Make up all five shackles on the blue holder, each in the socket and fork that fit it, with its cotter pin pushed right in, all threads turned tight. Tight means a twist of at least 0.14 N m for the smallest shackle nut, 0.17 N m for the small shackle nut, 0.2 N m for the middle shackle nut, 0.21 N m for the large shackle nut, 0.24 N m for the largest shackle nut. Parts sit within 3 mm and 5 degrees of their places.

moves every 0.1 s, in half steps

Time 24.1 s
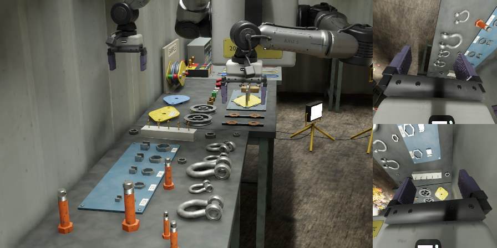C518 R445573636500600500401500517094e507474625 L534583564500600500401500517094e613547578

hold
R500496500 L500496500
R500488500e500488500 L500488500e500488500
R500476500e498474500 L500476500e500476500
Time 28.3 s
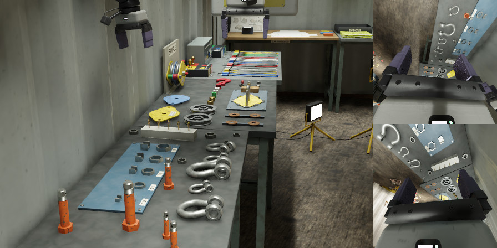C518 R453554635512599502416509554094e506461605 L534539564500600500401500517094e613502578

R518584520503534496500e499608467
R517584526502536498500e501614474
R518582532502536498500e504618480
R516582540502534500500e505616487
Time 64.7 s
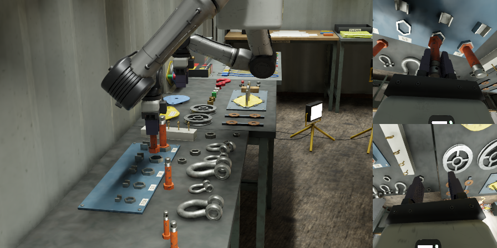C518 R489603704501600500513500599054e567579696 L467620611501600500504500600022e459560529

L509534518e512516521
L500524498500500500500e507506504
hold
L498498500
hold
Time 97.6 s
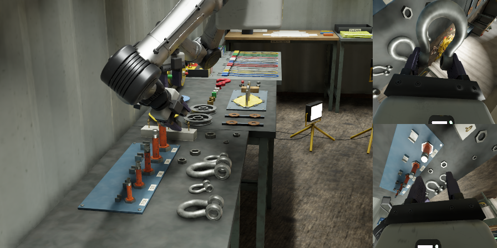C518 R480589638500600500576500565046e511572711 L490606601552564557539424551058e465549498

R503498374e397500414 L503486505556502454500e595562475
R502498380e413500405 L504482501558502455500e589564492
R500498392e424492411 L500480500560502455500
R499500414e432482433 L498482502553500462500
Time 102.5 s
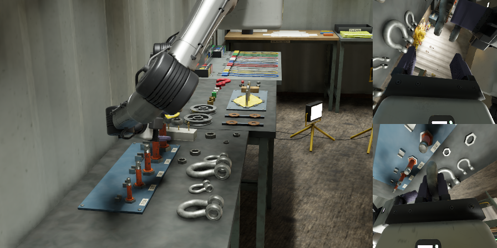C518 R478602606501600499573500568016e483567687 L480602575563535569513407536076e485547480

R421518447502444500500 L486504358410480541500
R399522432500430500500 L484504358412476543500
R389524426500424500500e432446423 L483502356415472546500
R410528441500438500500e450456433 L483500364423470548500
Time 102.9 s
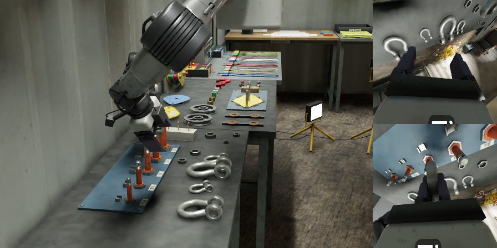C518 R459608593501600500534499594016e470559673 L476603545533587537524454586076e492522464

R448530465500464502500 L484498376431470547500
R484526489498486500500 L487496405447476538500
R496514499498496500500 L491498435466484526500
L493500464483492515500
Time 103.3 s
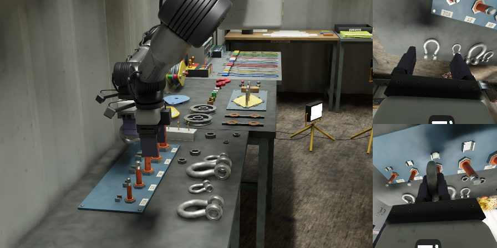C518 R452613588501600500518500598016e468557668 L474602526505600505515494599076e500512459

L499500485493496507500
hold
hold
hold
hold
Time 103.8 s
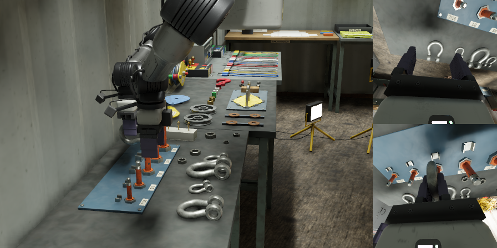C518 R452613588500600500518500598016e468557668 L473602523500600500513500599076e500512459

R500496500
R500494500
hold
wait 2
R504504501
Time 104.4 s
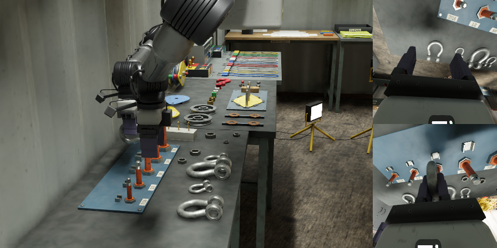C518 R452613588500600500518500598016e468557668 L473602523500600500513500599076e500512459

R505512503
R504522503
R500528502
R500536500
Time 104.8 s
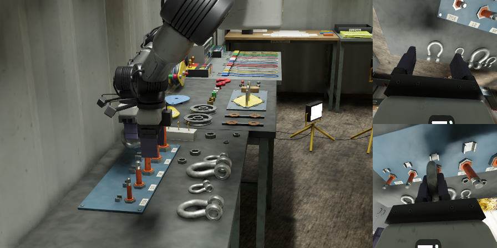C518 R452616589500600500518500598016e470558668 L473602523500600500513500599076e500512459

R500542500
R500546500
R500544500
R500542500e509508487
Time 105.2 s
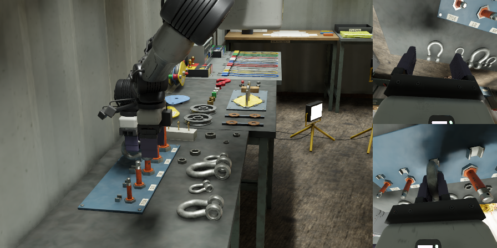C518 R452627589500600500518500598016e473562666 L473602523500600500513500599076e500512459

R500540500e507506487
R500530500
R500518500
R500506500
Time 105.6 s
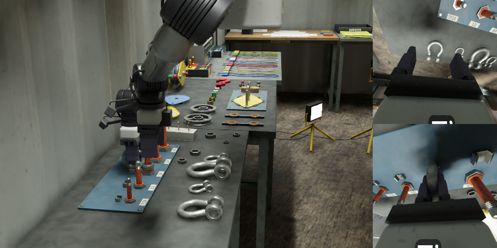C518 R452634589500600500518500598016e474563663 L473602523500600500513500599076e500512459

hold
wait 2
R500498500500500500522
hold
hold
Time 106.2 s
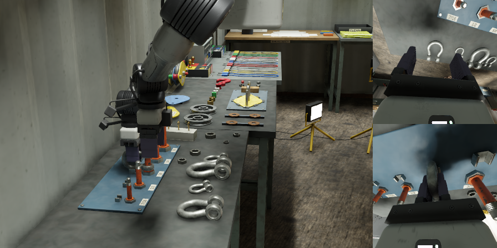C518 R453635589500600500518500598016e474563663 L473602523500600500513500599076e500512459

hold
hold
hold
R500496500 L502502502500500500518
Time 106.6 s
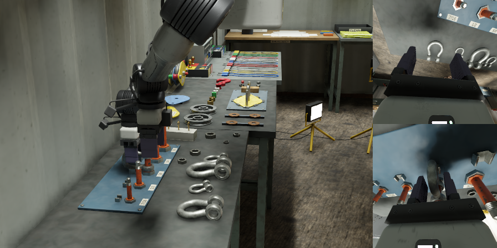C518 R453634589500600500518500598038e474563663 L473602523500600500513500599076e500512459

R500468500 L510506512
R501438504500502500514 L521510527
R504420531502508500500 L540520553
R512416562502518500500e486480577 L558530575500502500500
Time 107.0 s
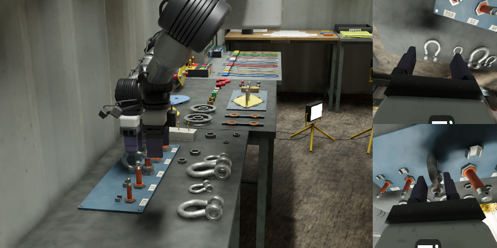C518 R453623590500600500521500598038e472561669 L478604528500600500513500599076e499517461

R518420590500526500500e496482601 L571536592e472594539
R522426602500532500500e510484612 L574538597
R525430609500534498500e519482614 L574538597
R526430612500534498500e526478612 L576538597
